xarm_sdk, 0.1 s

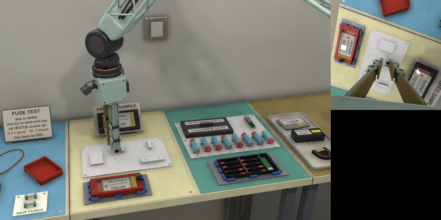R 142 -890 55, 1 2 -100, -57 -82 -2, 26. Base. Camera 994 -158 768, -75 -47 -48, -53 85 -1
arm.set_servo_cartesian([141.9, -890.4, 55.4, -179.0, 0.2, -34.9])
arm.set_gripper_position(128)
base.move(0.0, 0.0, 0.0)

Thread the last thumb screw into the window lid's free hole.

arm.set_servo_cartesian([138.5, -898.3, 55.3, -180.3, -0.2, -33.2])
